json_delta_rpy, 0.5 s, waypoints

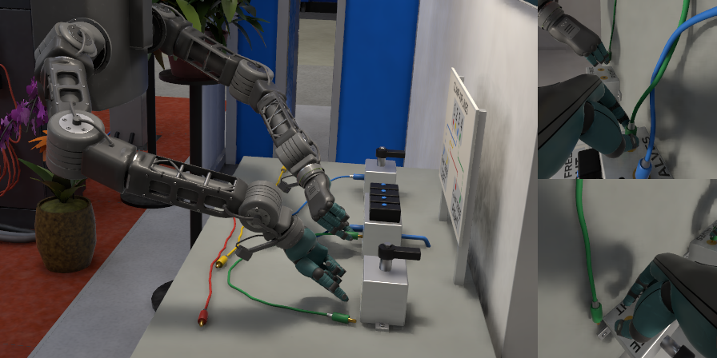R 685 -468 889, 81 -33 -49, 2 84 -54, 12, tips 15 28 124, 15 66 125, 6 43 74, -10 41 66. L 661 -197 895, 77 3 -63, -1 100 4, 2, tips 16 -35 124, 16 -59 125, 6 -45 62, -10 -43 56. Base. Camera 816 -1644 1518, -21 92 -33, 97 24 3

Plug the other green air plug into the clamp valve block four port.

{"right": {"position": {"x": 4.1, "y": 0.5, "z": 4.1}, "rotation": {"roll": -0.5, "pitch": 3.8, "yaw": 11.7}, "grip": 0.13, "thumb": {"thumb_x": -0.8, "thumb_y": -0.6, "thumb_z": 0.2}, "index": {"index_x": -0.2, "index_y": -0.2, "index_z": 0.5}, "middle": {"middle_x": -0.1, "middle_y": 0.9, "middle_z": 1.0}, "ring": {"ring_x": 0.0, "ring_y": 0.0, "ring_z": 0.1}}, "left": {"position": {"x": 2.1, "y": 0.5, "z": 0.3}, "rotation": {"roll": 0.0, "pitch": -0.1, "yaw": 0.1}, "grip": 0.00, "thumb": {"thumb_x": 2.4, "thumb_y": -30.0, "thumb_z": -14.0}, "index": {"index_x": 6.2, "index_y": 29.9, "index_z": -15.0}, "middle": {"middle_x": 0.0, "middle_y": 0.0, "middle_z": -0.1}, "ring": {"ring_x": 0.0, "ring_y": 0.9, "ring_z": 0.0}}, "base": {"forward": -0.4, "left": -0.1, "turn_left": 0.0}}
